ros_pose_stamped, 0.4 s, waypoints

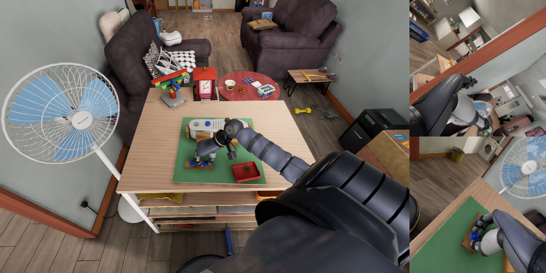R 444 -302 816, 0 0 -100, 56 83 0, 18, tips 15 31 125, 24 63 125, 6 64 126, -9 40 61, -21 40 54. L 459 419 1292, 52 -84 13, -85 -52 3, 96, tips 15 12 123, 21 -106 124, 4 -106 125, -13 -107 122, -28 -104 102. Base. Head -37 49. Camera 112 -47 1467, 53 -40 -75, -60 -80 0
right_pose: {position: {x: 0.4438, y: -0.3017, z: 0.8161}, orientation: {x: -0.292, y: -0.956, z: 0.000, w: 0.001}}
right_gripper: {position: 0.0177}
right_thumb: {thumb_x: 0.0149, thumb_y: 0.0307, thumb_z: 0.1247}
right_index: {index_x: 0.0238, index_y: 0.0632, index_z: 0.1251}
right_middle: {middle_x: 0.0065, middle_y: 0.0636, middle_z: 0.1257}
right_ring: {ring_x: -0.0094, ring_y: 0.0399, ring_z: 0.0606}
right_little: {little_x: -0.0210, little_y: 0.0400, little_z: 0.0544}
left_pose: {position: {x: 0.4586, y: 0.4193, z: 1.2925}, orientation: {x: 0.581, y: -0.313, z: 0.652, w: 0.374}}
left_gripper: {position: 0.0960}
left_thumb: {thumb_x: 0.0150, thumb_y: 0.0120, thumb_z: 0.1231}
left_index: {index_x: 0.0211, index_y: -0.1056, index_z: 0.1242}
left_middle: {middle_x: 0.0040, middle_y: -0.1062, middle_z: 0.1253}
left_ring: {ring_x: -0.0126, ring_y: -0.1069, ring_z: 0.1215}
left_little: {little_x: -0.0282, little_y: -0.1044, little_z: 0.1022}
base: {forward: 0.0000, left: 0.0000, turn_left: 0.000}
head: {pan: -0.648, tilt: 0.850}

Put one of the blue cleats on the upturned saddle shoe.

right_pose: {position: {x: 0.4436, y: -0.3019, z: 0.8240}, orientation: {x: -0.292, y: -0.956, z: 0.000, w: 0.001}}
right_gripper: {position: 0.0027}
right_thumb: {thumb_x: 0.0157, thumb_y: 0.0433, thumb_z: 0.1214}
right_index: {index_x: 0.0228, index_y: 0.0582, index_z: 0.1242}
right_middle: {middle_x: 0.0063, middle_y: 0.0567, middle_z: 0.1233}
right_ring: {ring_x: -0.0104, ring_y: 0.0399, ring_z: 0.0575}
right_little: {little_x: -0.0210, little_y: 0.0410, little_z: 0.0524}
head: {pan: -0.647, tilt: 0.850}
